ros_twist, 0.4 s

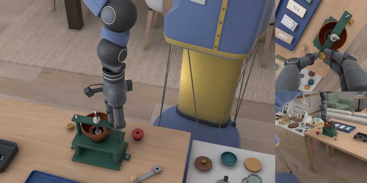R 730 -120 182, 0 0 -100, -79 -61 0, 14, tips 0 -19 176, 15 17 177, -15 18 178. Camera 1332 227 925, -68 -31 -67, -41 91 0

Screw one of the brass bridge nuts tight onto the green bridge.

twist: {linear: {x: 0.000, y: -0.004, z: 0.000}, angular: {x: 0.01, y: 0.01, z: -1.75}}
gripper: {position: 0.000}
thumb: {thumb_x: 0.000, thumb_y: 0.000, thumb_z: 0.000}
index: {index_x: 0.000, index_y: 0.000, index_z: 0.000}
middle: {middle_x: 0.000, middle_y: 0.000, middle_z: 0.000}
